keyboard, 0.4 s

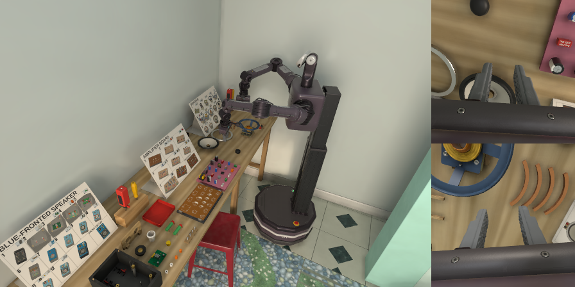R 245 995 1953, 0 100 -1, -99 1 12, 39. L 97 1003 1532, 8 98 19, -39 21 -90, 28. Base. Camera 1964, 2 57 82, 100 -3 0

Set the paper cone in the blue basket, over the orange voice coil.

R> a33 r36 w66 L> a70 f28 w33 i6 q27 l1
